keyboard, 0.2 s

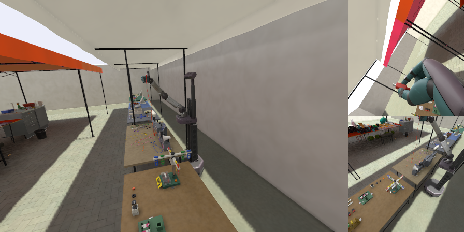R -319 -6 1713, 46 -18 -87, -88 0 -47, 1, tips 17 35 124, 17 57 125, 7 45 63, -10 43 56, -22 42 50. Base. Camera 882, -1 27 96, 100 5 0

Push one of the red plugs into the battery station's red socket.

> x1
